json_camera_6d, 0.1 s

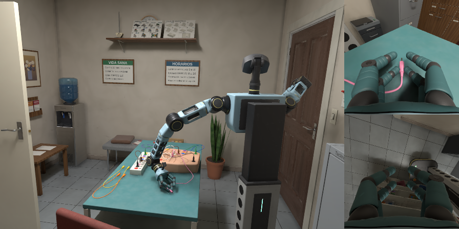R 776 181 1791, 8 98 19, 12 18 -98, 24, tips 18 -20 131, 19 20 131, -19 20 131, -19 -20 131. L -9 427 1290, 52 57 -64, -81 9 -58, 17, tips 18 17 131, 19 -17 131, -19 -11 131, -19 12 131. Base. Camera 693, 2 -98 -19
{"right": {"position": [0.776, 0.181, 1.791], "rotation": [0.990, -0.097, 0.103, 0.119, 0.176, -0.977], "gripper": 0.024, "thumb": [0.018, -0.020, 0.131], "index": [0.019, 0.020, 0.131], "middle": [-0.019, 0.020, 0.131], "ring": [-0.019, -0.020, 0.131]}, "left": {"position": [-0.009, 0.427, 1.290], "rotation": [0.266, -0.818, -0.510, -0.812, 0.095, -0.576], "gripper": 0.017, "thumb": [0.018, 0.017, 0.131], "index": [0.019, -0.017, 0.131], "middle": [-0.019, -0.011, 0.131], "ring": [-0.019, 0.012, 0.131]}, "base": [0.000, 0.000, 0.000]}

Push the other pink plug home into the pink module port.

{"right": {"position": [0.776, 0.181, 1.791], "rotation": [0.990, -0.098, 0.103, 0.119, 0.175, -0.977], "gripper": 0.023, "thumb": [0.018, -0.020, 0.131], "index": [0.019, 0.020, 0.131], "middle": [-0.019, 0.020, 0.131], "ring": [-0.019, -0.020, 0.131]}, "left": {"position": [-0.009, 0.413, 1.290], "rotation": [0.269, -0.816, -0.512, -0.812, 0.094, -0.576], "gripper": 0.017, "thumb": [0.018, 0.016, 0.131], "index": [0.019, -0.017, 0.132], "middle": [-0.019, 0.003, 0.125], "ring": [-0.019, -0.002, 0.125]}, "base": [0.000, 0.000, 0.000]}
